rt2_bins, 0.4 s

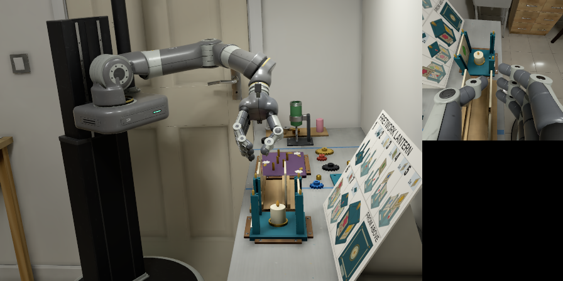R 648 24 165, 40 -63 -67, -84 -55 1, 16, tips 0 -21 176, 30 19 178, 0 18 178, -30 18 178. Base. Camera 1419 -973 568, -66 70 -28, 74 67 -7

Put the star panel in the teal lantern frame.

0 128 129 121 128 128 128 228 128 128 128 128 128 128 128 128 128 128 128 128 128 128 128
